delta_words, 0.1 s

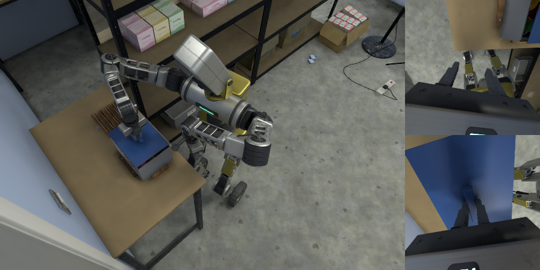R -319 1109 682, 0 100 0, 75 0 66, 18. L -59 1105 598, 0 100 0, -43 0 90, 60. Base. Camera 1295, -1 85 53, 100 2 0

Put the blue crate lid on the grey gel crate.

R down 6 close 8 L right 0 B500500500
